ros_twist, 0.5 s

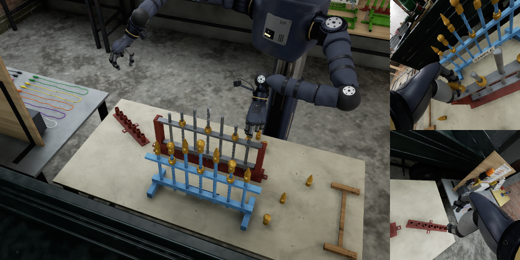R 661 -421 424, 0 0 -100, 90 -43 0, 40, tips 15 19 124, 24 74 125, 6 74 125, -10 41 66, -22 40 59. L 493 160 271, -1 2 -100, -91 -41 0, 10, tips 15 -32 124, 24 -55 125, 7 -59 126, -11 -43 56, -22 -42 51. Base. Camera 1344 648 1252, -51 -48 -71, -68 74 -1

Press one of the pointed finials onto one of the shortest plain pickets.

right_twist: {linear: {x: 0.000, y: 0.000, z: 0.000}, angular: {x: 0.00, y: 0.00, z: 0.00}}
right_gripper: {position: 0.040}
right_thumb: {thumb_x: 0.000, thumb_y: 0.000, thumb_z: 0.000}
right_index: {index_x: 0.000, index_y: 0.000, index_z: 0.000}
right_middle: {middle_x: 0.000, middle_y: 0.000, middle_z: 0.000}
right_ring: {ring_x: 0.000, ring_y: 0.000, ring_z: 0.000}
right_little: {little_x: 0.000, little_y: 0.000, little_z: 0.000}
left_twist: {linear: {x: 0.000, y: 0.000, z: 0.000}, angular: {x: 0.00, y: 0.00, z: 0.00}}
left_gripper: {position: 0.037}
left_thumb: {thumb_x: -0.001, thumb_y: 0.030, thumb_z: 0.001}
left_index: {index_x: 0.001, index_y: -0.040, index_z: 0.000}
left_middle: {middle_x: 0.000, middle_y: -0.034, middle_z: -0.001}
left_ring: {ring_x: 0.000, ring_y: 0.003, ring_z: 0.006}
left_little: {little_x: -0.001, little_y: 0.003, little_z: 0.007}
cmd_vel: {linear: {x: 0.000, y: 0.000}, angular: {z: 0.000}}
